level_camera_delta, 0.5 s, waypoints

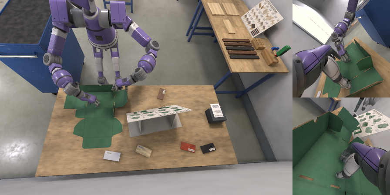R -349 1020 440, 0 99 -10, 100 0 -9, 42, tips 12 17 125, 21 75 126, 4 73 126, -12 74 122. L -135 876 493, -27 94 -21, 95 29 10, 62, tips 15 8 124, 15 -96 126, 7 -43 74, -10 -40 66. Base. Camera 1039, 7 89 45, 100 -8 0

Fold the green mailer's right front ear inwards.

R493440502500500501554t504472499i500530498m500532500r500530500 L416520496515499482466t500475501i500519499m500500500r500500500 B500500500
